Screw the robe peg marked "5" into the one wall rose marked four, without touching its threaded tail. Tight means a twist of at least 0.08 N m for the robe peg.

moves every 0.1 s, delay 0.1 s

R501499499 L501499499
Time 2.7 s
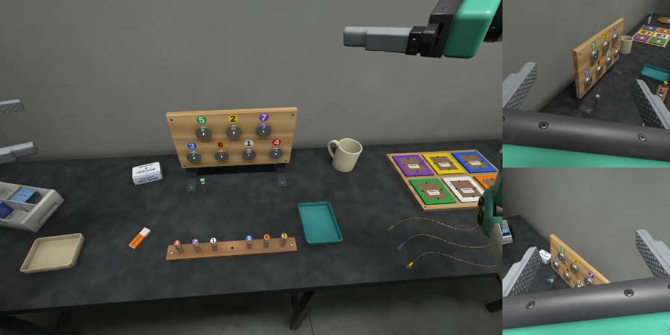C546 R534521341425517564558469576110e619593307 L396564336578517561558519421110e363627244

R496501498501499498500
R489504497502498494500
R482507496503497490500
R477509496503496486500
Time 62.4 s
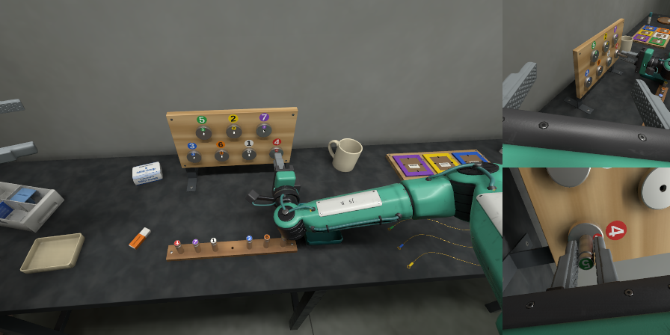C546 R515625378492500600500400500015e606590318 L396564336578517561558518421110e363626244

R501499499496500552500
R501499499496500557500
R501499499496500557500e505527482
R501499499496500556500
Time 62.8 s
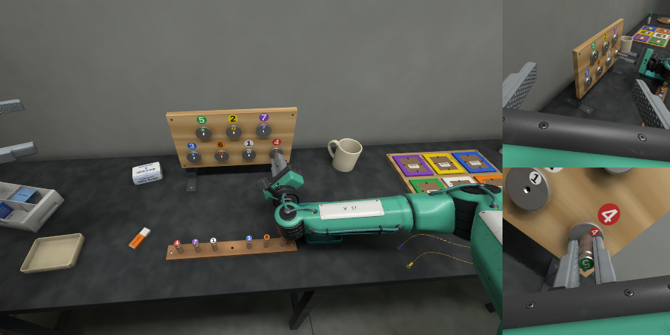C546 R515625378492500600567426505015e608599312 L396564336578517561558518421110e363627245

R501499499496500556500
R501499499496500556500
R501499499496501556500e499525482
R501500499496501556500
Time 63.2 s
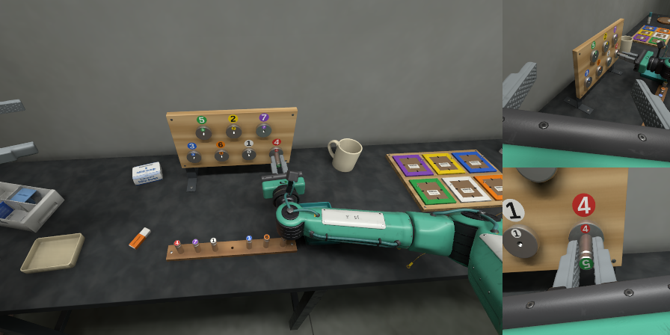C546 R515625378492500600599489508015e610610304 L396564336578517561558518421110e363627245

R501500499496500556500
R501500499496500556500e495524480
R501500499496501556500
R501500499496501556500e492523480
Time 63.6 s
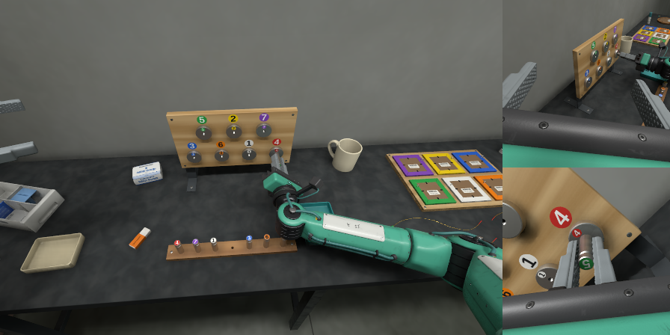C546 R515625378492500600568573506015e609621296 L396564336578517561558519421110e363627245

R501500499496500557500
R501499499501500491500
hold
hold
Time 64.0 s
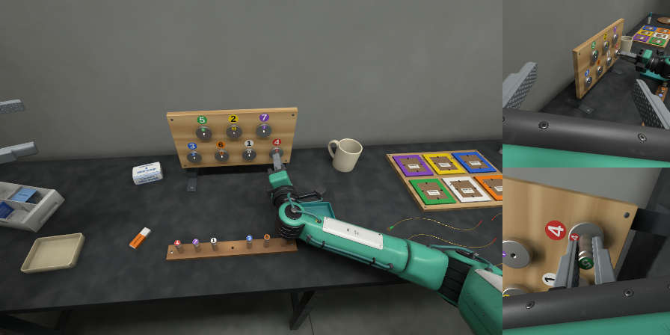C546 R515625378492500600548588504015e607627290 L396565336578517561558518421110e363627245

hold
hold
R501499499500500506500
R501499499499500513500
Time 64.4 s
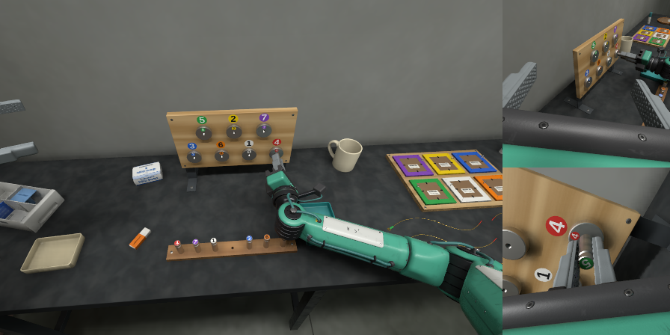C546 R515625378492500600549587504015e607625291 L396565336578517561558518421110e363627244

R501499499499500515500
R501499499499501515500
R501499499499500513500
R501499499499500511500e499502498
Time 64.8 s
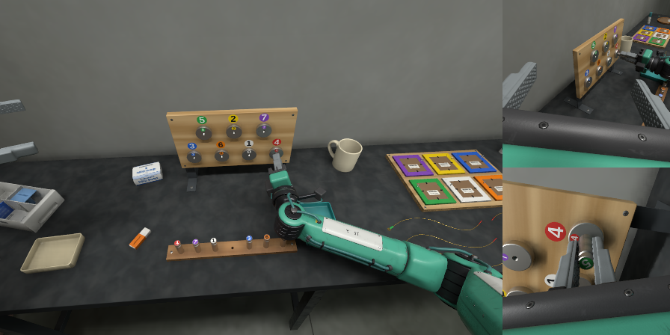C546 R515625378492500600530595503015e606628289 L396565336578517561558518421110e363627245

R501499499499500509500
R501499499500500507500
R501499499500500505500
hold
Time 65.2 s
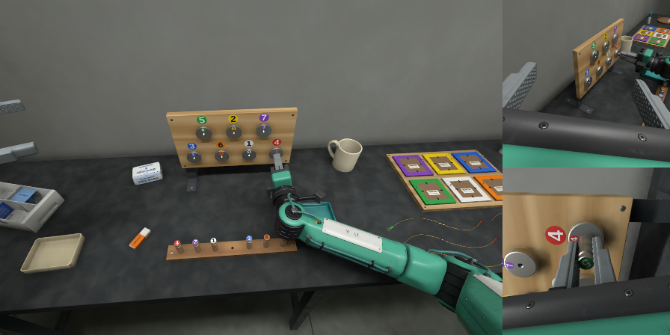C546 R515625378492500600519598502015e606629288 L396565336578517561558518421110e363627244

hold
R501499499500500500518
hold
hold
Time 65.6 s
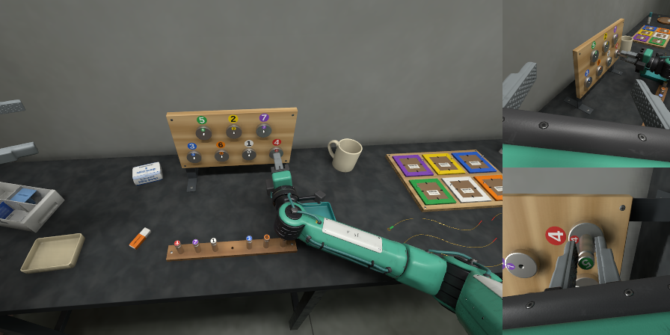C546 R515625378492500600518598502031e606629288 L396565336578517561558518421110e363627244

hold
R501500499500500498516
R501500498501500486500
R502499497502500473500
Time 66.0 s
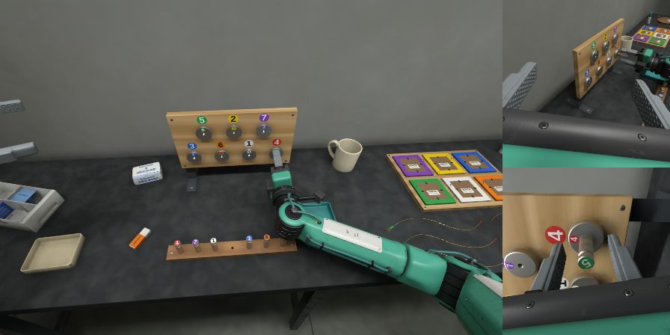C546 R515625378492500600519598502049e606629288 L396565336578517561558518421110e363627244

R502498497502500466500e506485515
R501498496502500467506
R501499491502500479500
R502499485501500492505
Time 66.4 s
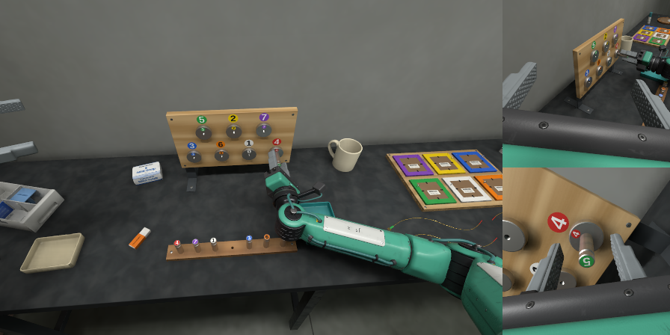C546 R515624377492500600563578505055e608624293 L396564336578517561558518421110e363626244

R502498478
R503495473499500501500
R503491472492500500500e506497496
R503487473485501499500e505493503
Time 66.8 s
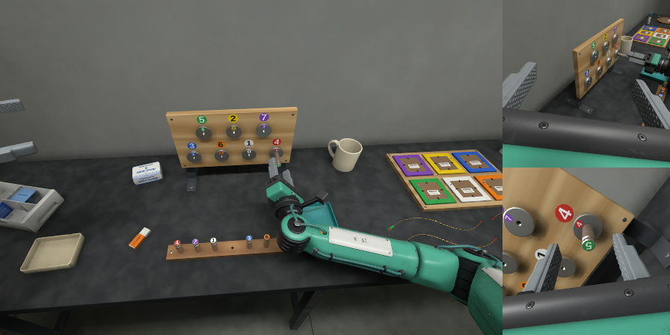C546 R516624367492502600565576503060e610624290 L396564336578517561558518421110e363626245

R502483477482501499500e501491510
R501482482481500499500
R501480488481500499500
R501481492482500499500
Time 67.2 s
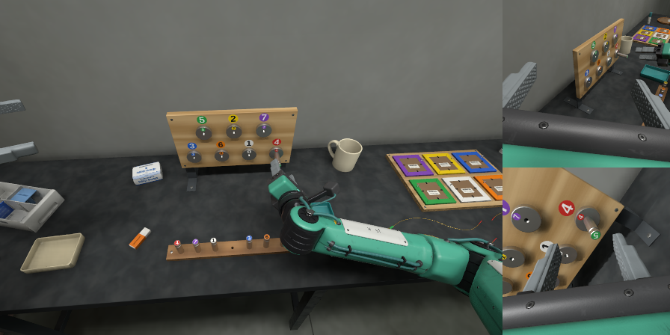C546 R517617358493528596566573483060e611621293 L396565336578517561558518421110e363627245

R501488495489500500500
hold
hold
hold
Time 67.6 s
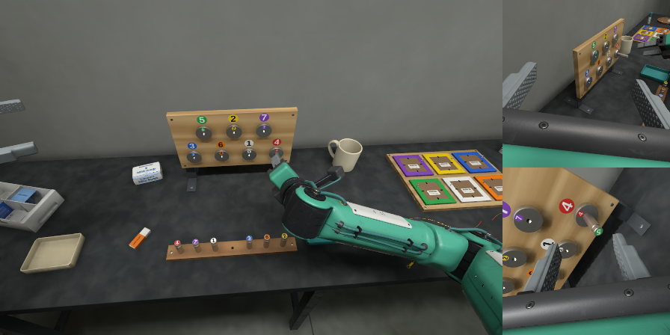C546 R517613357493541591567570474060e609618297 L396565336578517561558518421110e363627244

hold
hold
hold
R501499499
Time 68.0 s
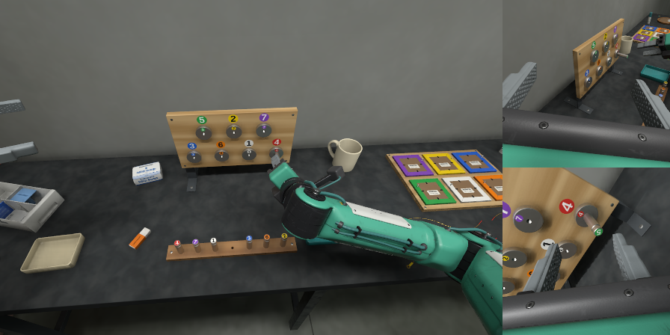C546 R517613357493541591567570474060e609618298 L396565336578517561558518421110e363627245

hold
hold
